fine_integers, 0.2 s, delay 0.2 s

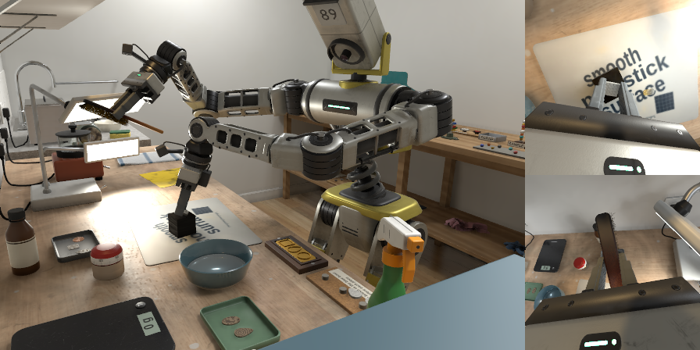R 602 -275 1182, 77 5 -63, 6 -100 0, 24. L 504 -154 949, 25 -21 -95, -64 -77 0, 24. Base. Camera 944 733 1324, -59 -75 -29, -79 62 0
60153,-27497,118188,-28113,-903,-13385,2369,50376,-15363,94915,28125,-10145,4661,2356,0,0,0

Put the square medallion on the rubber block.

60192,-27503,118160,-28115,-900,-13382,0,50461,-15241,94698,28153,-10136,4655,3656,0,-3,1
